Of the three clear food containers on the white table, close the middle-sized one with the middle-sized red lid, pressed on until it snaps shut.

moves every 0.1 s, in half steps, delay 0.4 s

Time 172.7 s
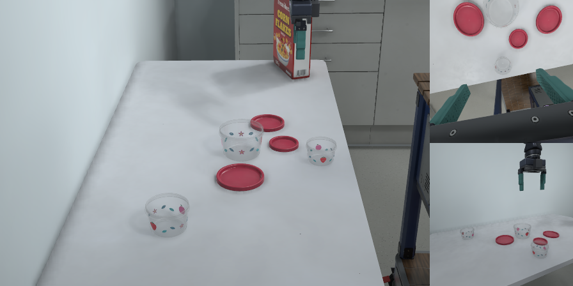C528 R547642639500600500506500600110e648515669

hold
R499508516
R496522540500500502500
R493540570500500504500
R490554592500500506500
R489566604502500508500
R489572608502500510500
R489576604502500510500
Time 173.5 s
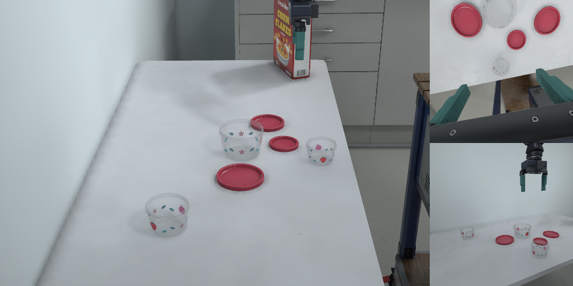C528 R547644643499600500506500600110e647515669

R489578602500500510500
R487584600502500510500
R489586598502500510500
R490592592502500510500
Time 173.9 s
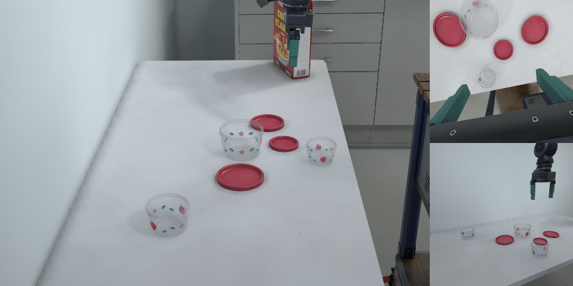C528 R545655660494600500506500600110e644516672

R492596586502500508500
R490598578502500508500
R493596572500500508500
R493584560
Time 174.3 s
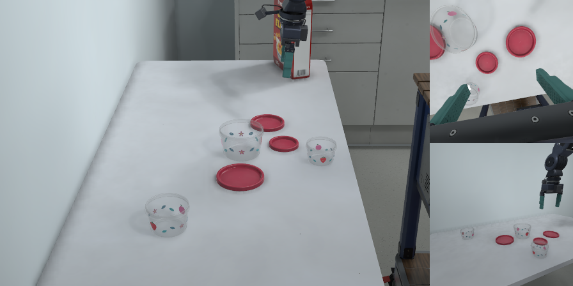C528 R542670677489599501506500600110e636519676

R496566544500500506500
R497542526
hold
R500506504
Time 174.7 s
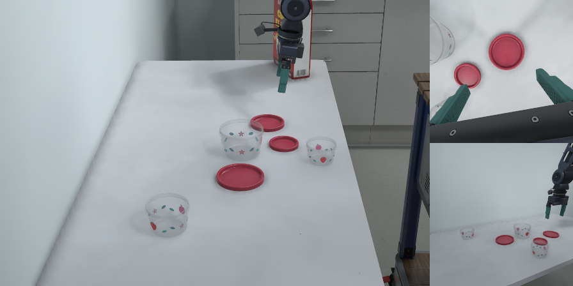C528 R541687690484599501506500600110e623525682

hold
hold
R498502500
R486520499
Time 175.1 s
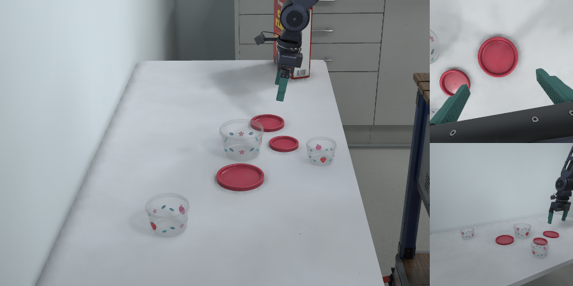C528 R541694695482598501506500600110e616530687

R474540497
R464568496
R462584496
R468588497
R476576499
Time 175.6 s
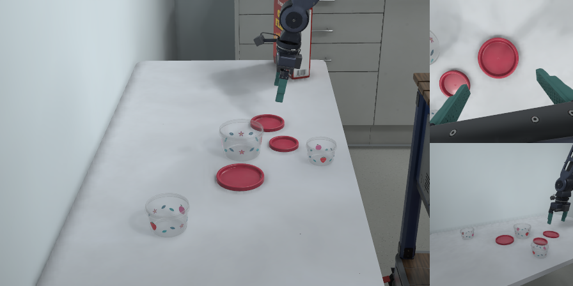C528 R539695695482598501506500600110e616530687

R486558499
R490542502
R494530500
R496524500
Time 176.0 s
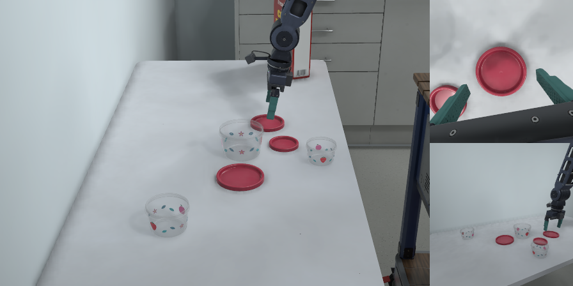C528 R533709694483598501506500600110e603539688

R498516500
hold
hold
hold
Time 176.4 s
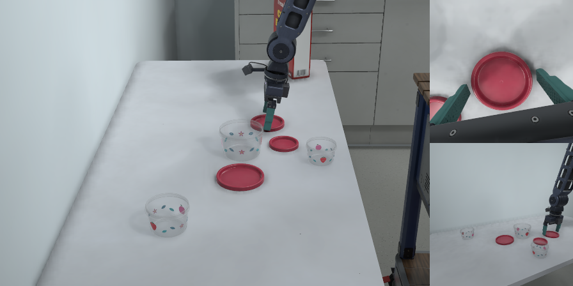C528 R532717694482598501506500600110e596545689

R500498500500500500497
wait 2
R500500500500500500497
R500500500500500500497
R500500500500500500497
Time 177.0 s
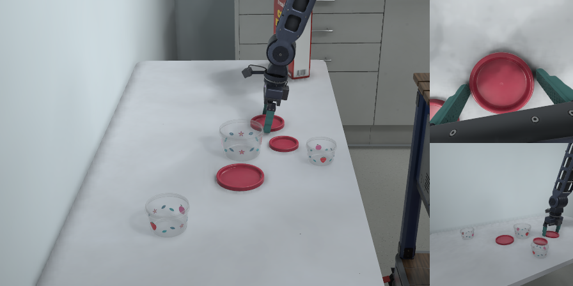C528 R531718694482598501506500600110e594547689

R500500500500500500497
R500500500500500500497
hold
R500500500500500500497
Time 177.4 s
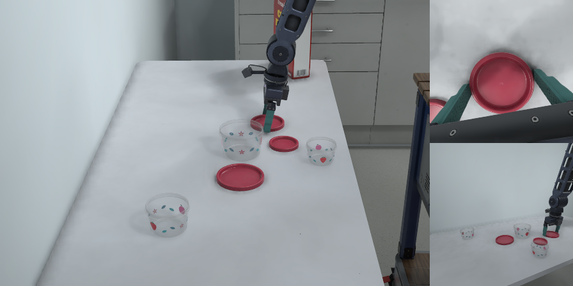C528 R531718694482598501506500600104e594547689

R500484500
R500454498
R494420490
R485398473500498500500
R472396451500496500500
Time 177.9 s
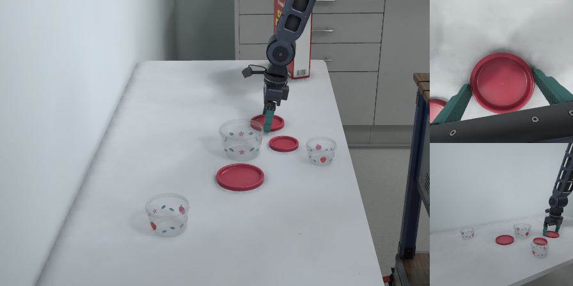C528 R531718694482598501506500600102e594547689

R458410424
R444434403500494500500
R437460391
R433478387500494500500
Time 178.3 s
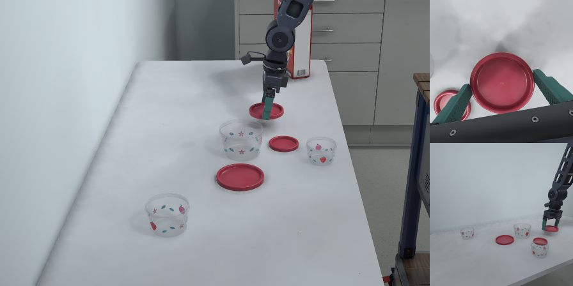C528 R530705692482598501505500600102e601540687

R433492383500494500500
R433496381500494500500
R433500381500494500500
R433498381500494500500
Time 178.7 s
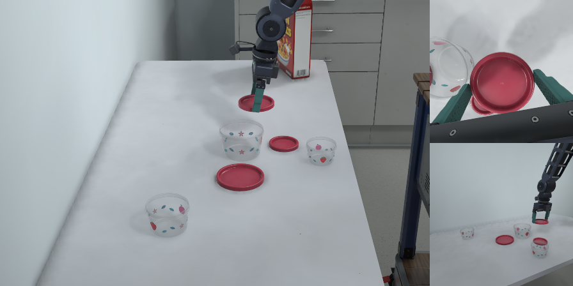C528 R521694676482598500502500600102e607536677

R433500383
R433500383500496500500
R431500383500494500500
R431500383500494502500
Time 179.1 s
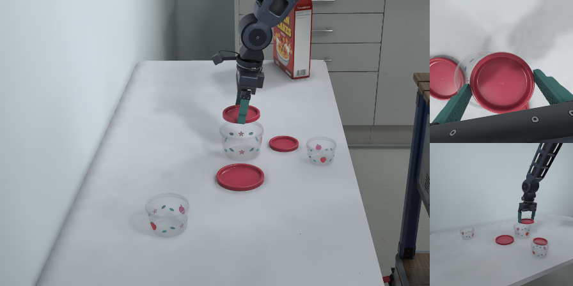C528 R509693655483598500499500600102e602541665

R431500381500494502500
R433500381500494502500
R433500381500494500500
R433498383500494500500
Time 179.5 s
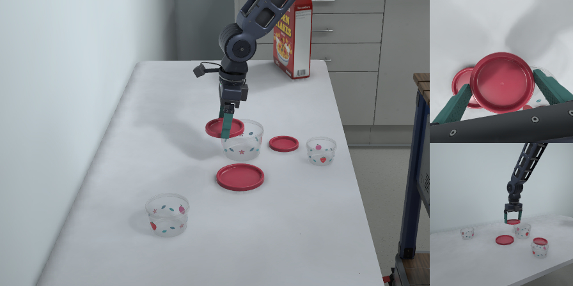C528 R498693635483599499496500600102e597548654

R433500383
R433500385500496502500
R435500389500496502500
R444500403498496500500
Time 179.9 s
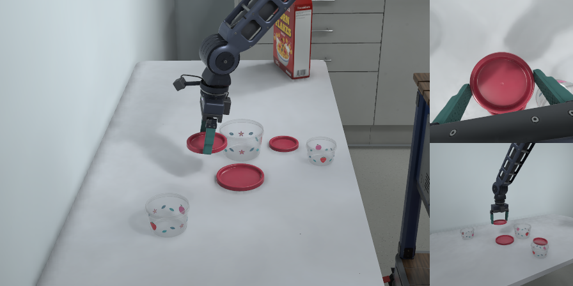C528 R486693615483599499492500600102e591557644

R458500424498496500500
R472500449
hold
hold
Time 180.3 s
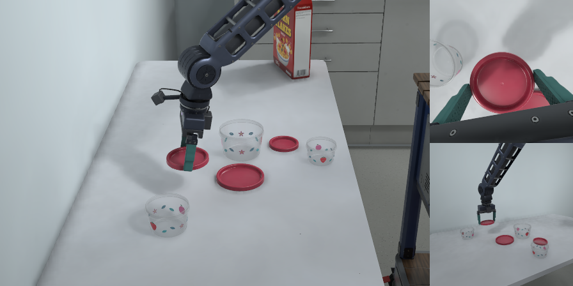C528 R475693595483598499490499599102e586569634

hold
hold
R493500474
R489500443
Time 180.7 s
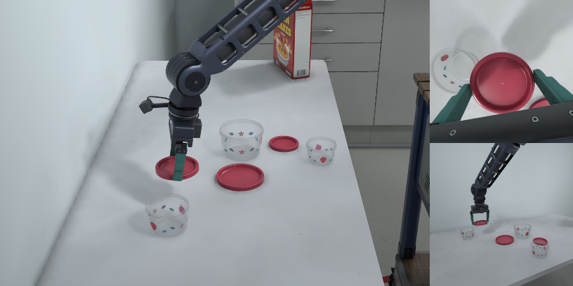C528 R470694586483599498489500599102e583577629

R482506409
R479510395
R479520397
R482526413
R491530442
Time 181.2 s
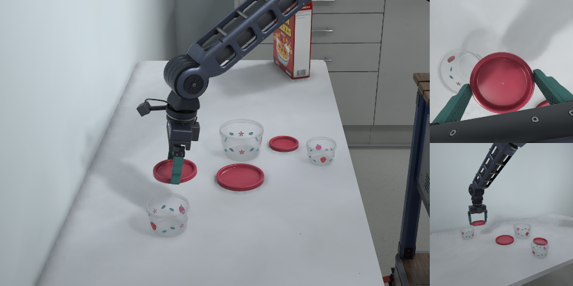C528 R469694581483598498489500599102e582579628

R493530470
R499526488
R500524496
R500522498
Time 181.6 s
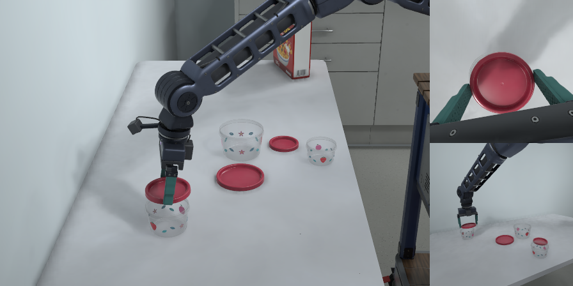C528 R466697564483599498489500599102e580591619

R500520500
hold
hold
hold
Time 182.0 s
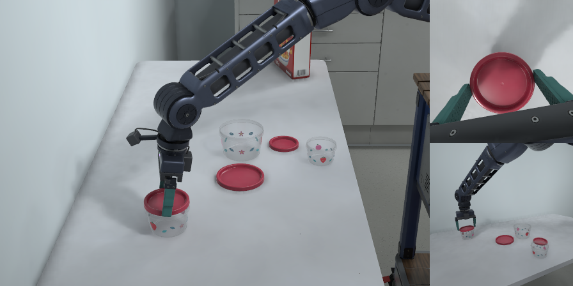C528 R465701562483598498489500599102e579597616

hold
R500500500500500500508
hold
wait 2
R498494500
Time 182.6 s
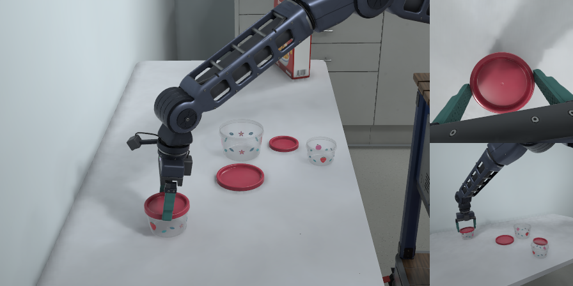C528 R465704562483598498489500599102e578598616

R496484500
R494478500
R494478500
R496486500
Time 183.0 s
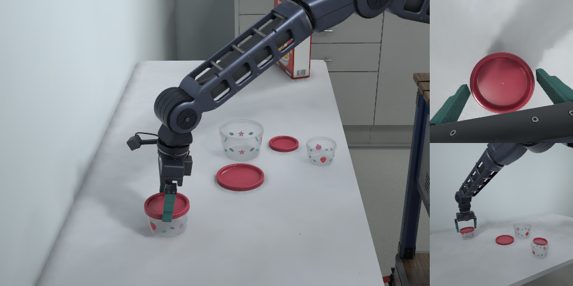C528 R465704562483598498489500599110e578598616

R498492500
hold
hold
hold
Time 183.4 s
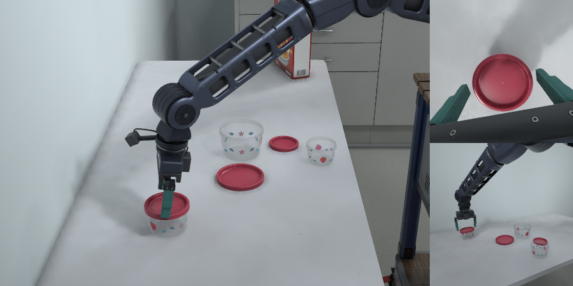C528 R464701562483598498489500599110e578598617

R500500500500500500476
hold
hold
hold
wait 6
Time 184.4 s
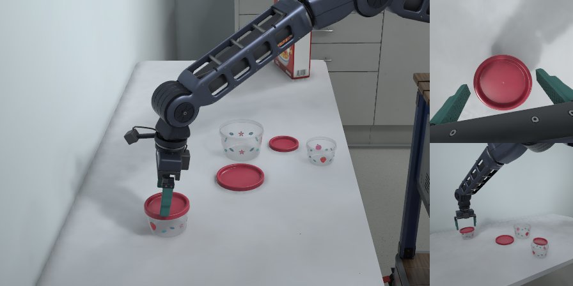C528 R464700562483598498489500599110e578598617

R500502500
R500506500
R498510500
R498514500
R500514500
R500516500
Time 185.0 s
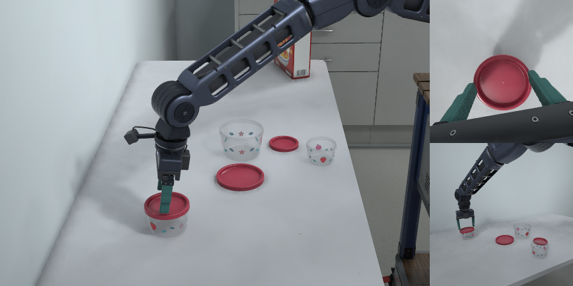C528 R464700562483598498489500599086e578598617

R502520500
R502524500
R502528500
R502534500
